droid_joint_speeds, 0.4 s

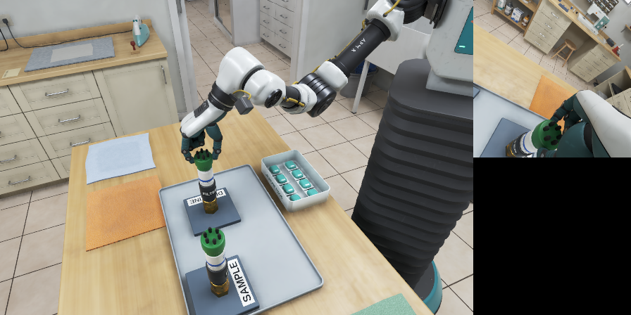R joints 37 28 85 2 -93 36, 548 -488 209, 1 1 -100, 68 -73 0, 23, tips 15 20 124, 14 73 125, 7 44 65, -9 41 57, -21 41 53. Torso joints 428. Base. Camera 970 -123 656, -65 -42 -64, -51 86 -5

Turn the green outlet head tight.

[0.61, -0.37, -1.11, -1.01, -0.46, 1.59, 0.91, 0.000, 0.000, 0.000, 0.000, 0.000, 0.000, 0.000, 0.003, -0.004, -0.001, 0.006, -0.003, -0.001, 0.003, -0.005, 0.000, 0.000, 0.000, 0.000]
